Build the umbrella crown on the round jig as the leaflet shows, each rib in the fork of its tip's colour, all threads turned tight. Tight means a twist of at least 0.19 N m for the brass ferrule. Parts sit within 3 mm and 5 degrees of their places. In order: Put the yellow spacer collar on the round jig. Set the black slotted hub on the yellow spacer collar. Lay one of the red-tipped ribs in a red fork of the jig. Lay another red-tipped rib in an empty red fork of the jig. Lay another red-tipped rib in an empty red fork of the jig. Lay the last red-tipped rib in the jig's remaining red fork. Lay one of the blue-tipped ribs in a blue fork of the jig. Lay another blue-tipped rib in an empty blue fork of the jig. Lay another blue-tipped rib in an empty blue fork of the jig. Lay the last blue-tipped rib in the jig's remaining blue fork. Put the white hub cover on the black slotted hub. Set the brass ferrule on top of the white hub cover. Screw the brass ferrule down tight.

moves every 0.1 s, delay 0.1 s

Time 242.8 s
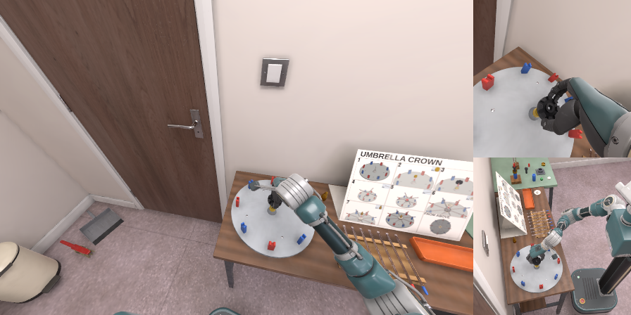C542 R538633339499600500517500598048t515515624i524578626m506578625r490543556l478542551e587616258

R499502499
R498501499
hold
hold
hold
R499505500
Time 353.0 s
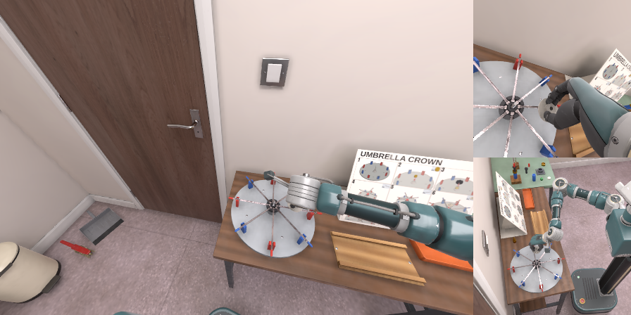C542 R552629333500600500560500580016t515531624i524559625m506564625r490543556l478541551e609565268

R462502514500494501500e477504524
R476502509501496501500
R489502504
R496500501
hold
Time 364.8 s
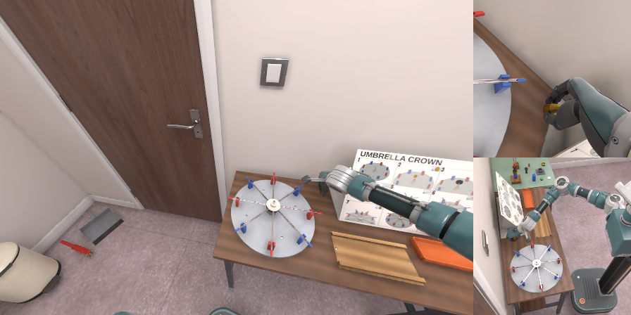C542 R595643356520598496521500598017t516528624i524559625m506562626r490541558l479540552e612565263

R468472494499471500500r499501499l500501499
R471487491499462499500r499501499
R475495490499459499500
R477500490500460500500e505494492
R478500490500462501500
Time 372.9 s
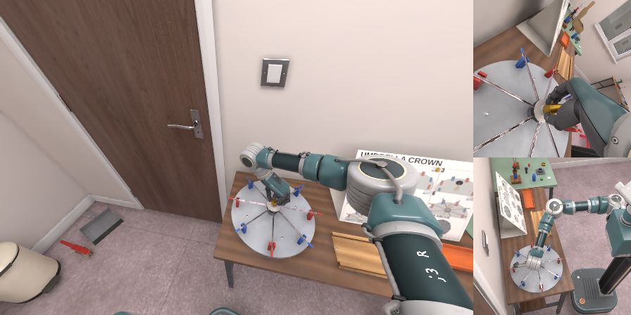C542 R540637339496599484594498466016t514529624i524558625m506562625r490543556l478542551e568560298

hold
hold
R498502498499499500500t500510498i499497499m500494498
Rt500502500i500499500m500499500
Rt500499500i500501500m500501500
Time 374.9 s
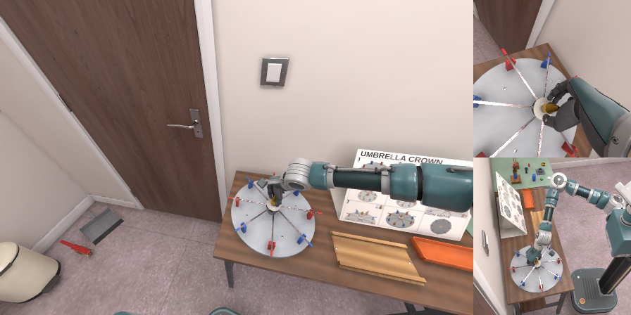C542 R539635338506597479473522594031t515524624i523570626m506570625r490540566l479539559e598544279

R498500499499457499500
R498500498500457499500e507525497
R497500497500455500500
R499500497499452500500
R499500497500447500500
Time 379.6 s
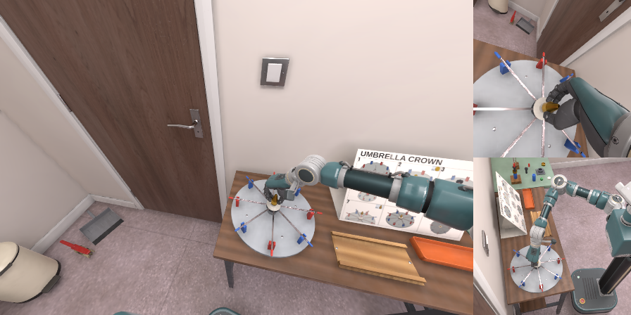C542 R538635338511599489428515568018t516530624i524563625m506563625r489543556l478542551e604552274

R501499502500542500500t501518494
R501499502500544500500t501520494i499491498m500493497e494500507
R501499501501548500500t501521493
R501499501501554500500
R501499501500559500500t502520493e482510519
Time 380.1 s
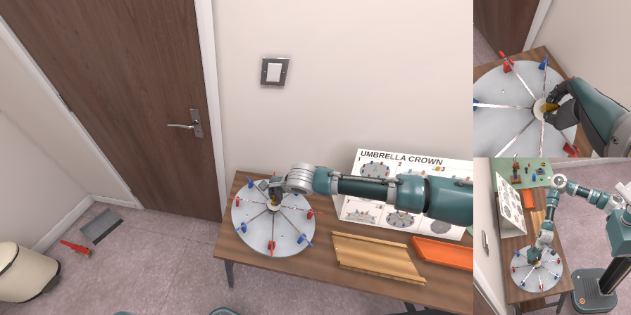C542 R539635338501599484492516598018t516529624i524562625m507562624r489543556l478542551e602550277

R501499500500560500500t502519494i498493497
R501499500500561500500t503518495i498494498m499494498e474511523
R501499499500561500500t504517495
R501499498500561500500e473513520
R501499498499561500500i499495498m500495498
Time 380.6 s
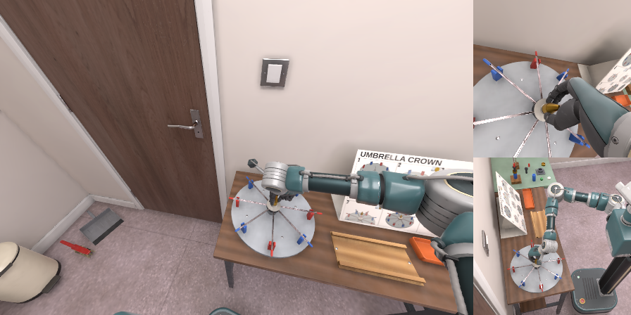C542 R539636338487599491580516558018t514529624i524561625m506562624r489543556l478542551e592557286

R500499497499561500500
R499499497499560500500e479518511
R499499497499548500500
R499499498499526500500t505518494i499494498m500494497
hold
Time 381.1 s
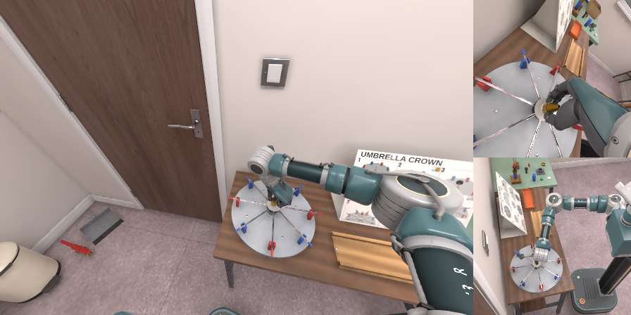C542 R540636338486599506592515465018t514529624i524562625m506563625r489543556l478542551e582565292

hold
Rt503514496m500494498
R500499499499498500500t501505499i500498499m500498499
R500499500500486500500t500499500i500501500m500501500
R501499500500472500500t500499500m500502500
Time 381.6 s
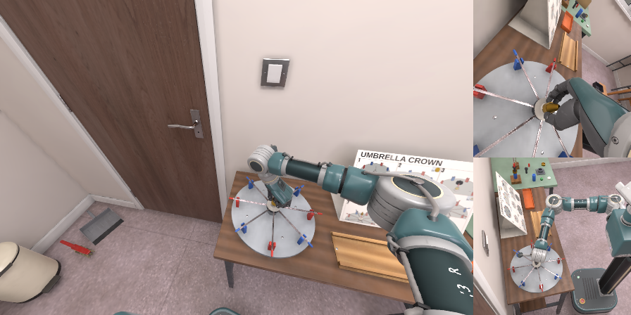C542 R539636338486599507590515459018t515529624i524562625m506563624r489543556l478542551e581566292

R501499501500456501500t500498500i500502500m500502500e513487494
R499499501499446501500t500499500i500503500m500503500
R499498501499441500500t499498499i500504500m500503500
R499499501499439500500t498498499e525486483
R498500501498439501500
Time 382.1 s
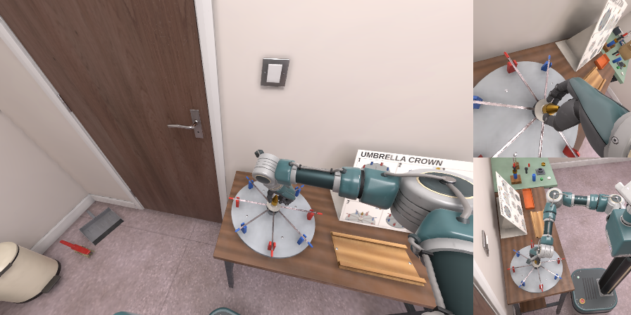C542 R540636338484599495594517531026t515525624i524565625m506566624r489543556l478542551e589560288

R497500501498440501500e524488480
R497500501498440500500
R497499501498440500500i500502500m500501500r500499502l500499501e520491481
R497500500498443500500t501500501m500502501r500498506l501498505
R496499500498447500500i500502501r500499505e507487492
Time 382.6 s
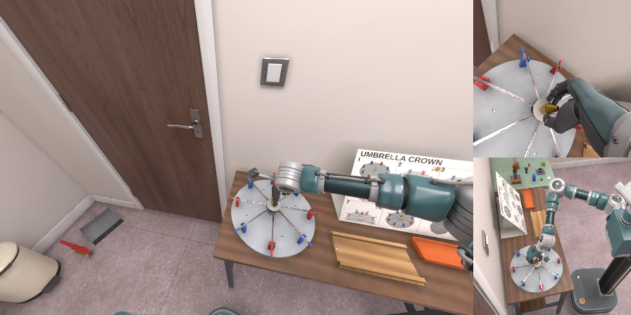C542 R539636338497598480519521596029t514523623i524567625m506568624r489543556l478541551e600553279

R496500499498451500500r501497504e503488496
R496499499499453500500r501498504l500500502
R497500498499455500500l500500502
R498500498500455499500r500500502
R498500498500454499500r500500502l500500502
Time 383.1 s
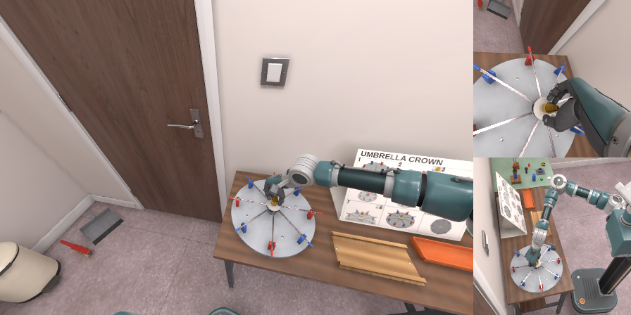C542 R538635338513597482440523577031t515523624i524569626m506569625r491539564l478539557e602550277

R498500497500451500500e499532501
R498500496500447501500r500501501
R499501496500444501500l501500501
R499499497500441501500
R499500497499439501500
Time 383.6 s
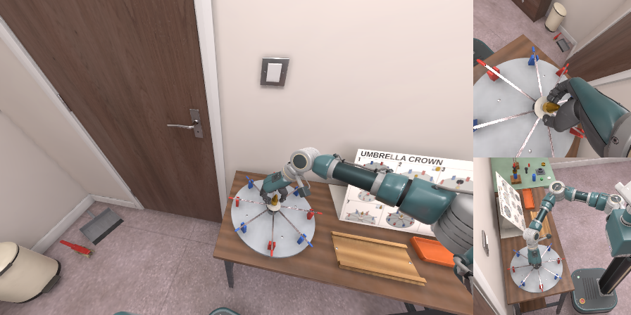C542 R538635338521598499402521504031t515523624i524569626m506569625r491540566l478539559e600562279

R500500497499439501500e473506522
R500500497499439501500
R501499498498440501500e471496521
R501500498498440500500e472491519
R501499500498439499500
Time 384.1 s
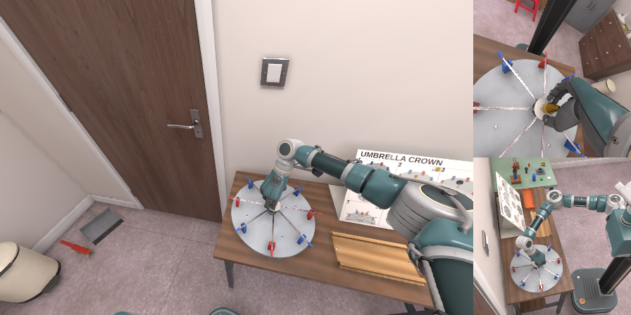C542 R539636337509598515447518417031t515523624i524569626m506569625r491540566l479539559e588566288

R501499500499439499500e478490513
R501499500499440499500
R502499500500447499500
R500500500500467499500e494494504
R499500500500488499500
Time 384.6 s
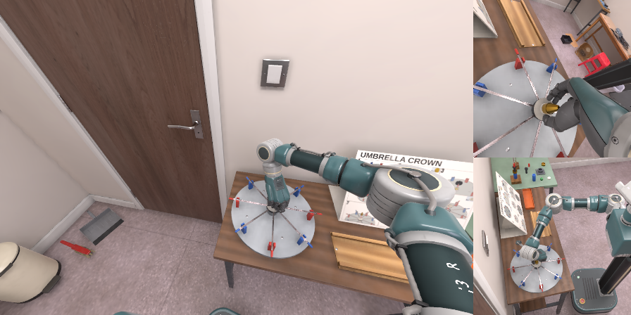C542 R539636337492599514544516412031t515523624i524569626m506569625r491540566l479539559e579562294

hold
hold
hold
Rt500504500i500495500m501496500
Rt500505500i500494500m501495500
R499499499500501500500t500505500i500494500m500495500
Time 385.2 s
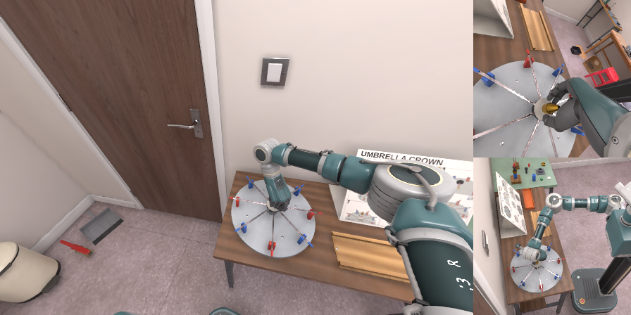C542 R539635338492599513553516417029t515524624i524568626m506569625r491540566l479539559e578559294

Rt500501500i500498500m500498500
R499499499t500507498i499497499m500498499
R499499499500501500500t501515496i499494498m500495498r499500497l500500497
Rt501511497i499496498m500497498
R499499499500503500500t501511497i499496498m500497498r500500497
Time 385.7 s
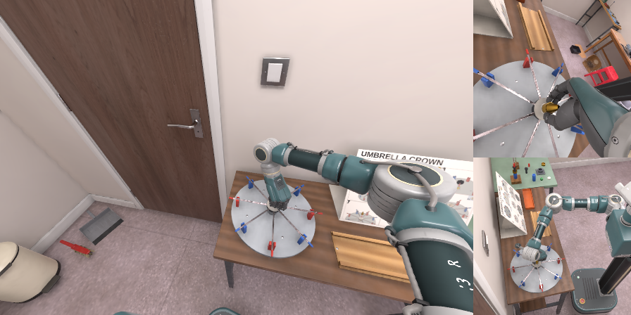C542 R539635338492599513552516416019t515528624i524562625m506563625r490540564l479540558e578559294

R498499498500513500500t501513496i499495498m499496498r500500497l501500498
R498499498500526500500t501516495i499493498m499494498l501501498
R498499498500542500500t502520493i499491497m499492497r500500497l501501498e505507497
R497499498500554500500t502523492i498489497m500491497r500500497l500500498
R497500498500560501500t503525491i498488496m500490496l500500498e517508490
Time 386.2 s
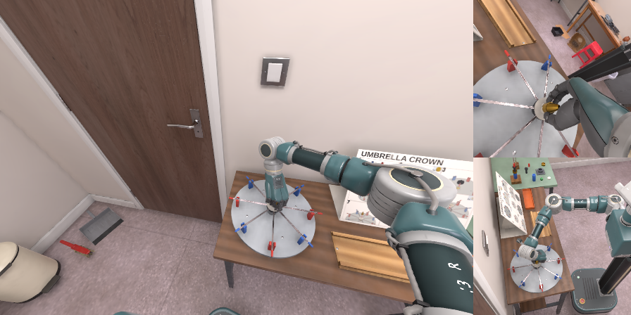C542 R539635337498599515512515402018t515529624i524562625m506563624r490540560l479540554e579562293

R497500499501561501500r500501497l500500498
R497500500501561500500t503524491i499490496m500491496l500501498
R497500501500561500500t503522492i499491497m500492497e527504481
R498500501500561501500t503520493i499492497r499501499
R499500501501561501500m499493497l500501499e531496475
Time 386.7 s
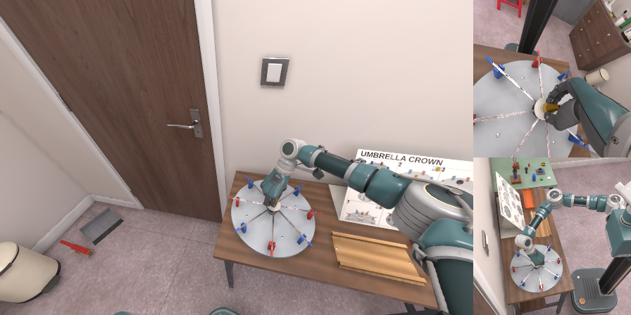C542 R538635338513599509421516440017t515530624i524561625m507563624r490541557l478541552e590565287

R499500502501561500500t502519494r500501499
R499500502501560500500t503518494r500502499e525487477
R499499502501555500500e519479482
R500499502501549500500t502512497i498495499m500495499
R500499503501545500500t502516495i498493498m500493498e505475495
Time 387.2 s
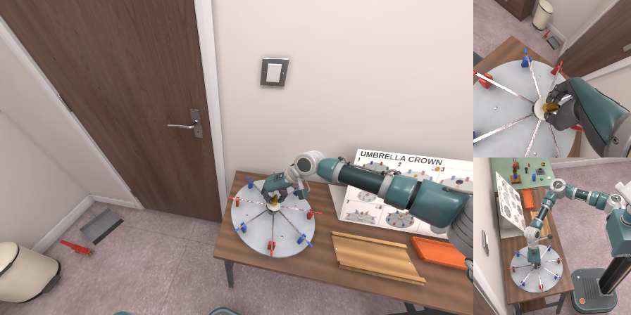C542 R538636338515599494407516534017t515530624i524562625m506563624r490543556l478542551e603560276

R500499502501543501500t501513496i498494498m500495498e501474498
R500499502501541501500t501515496i498492498m500494498
R500499502501540500500t501517494i498491497m500493497e496485503
R501499502501541500500t502521493i498490497m500492497
R501499502501543500500t502520493i499491497
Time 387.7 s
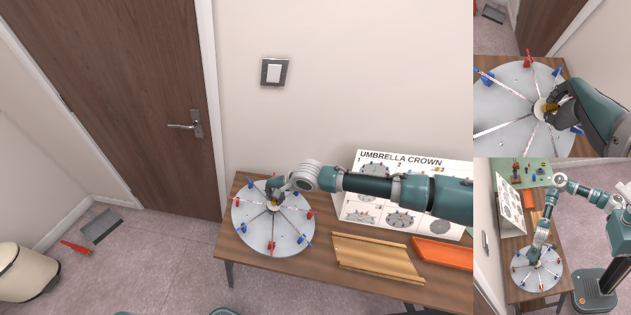C542 R538636338507599486453516587018t515529624i523562625m506563624r490543556l478542551e604549275

R501499502500547500500t502522493i499489497m499491497e492506509
R502499502500553500500t501522493
R502499501500558500500e481508519
R502499500500561500500t502520494i498492498m500493498
R501499499500562499500t502518495i498494498m500494498e473511524
